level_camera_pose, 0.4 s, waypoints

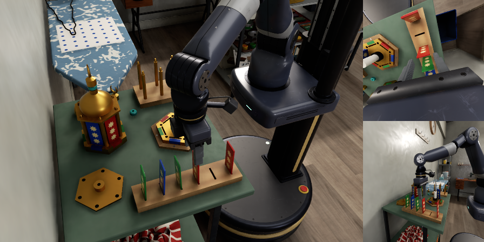R 32 545 479, 8 100 3, 33 0 -94, 52. Base. Camera 683, 0 68 73, 100 0 0
R508636370508600503533500406052 B500500500

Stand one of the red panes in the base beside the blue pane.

R508644370508600503533500406052
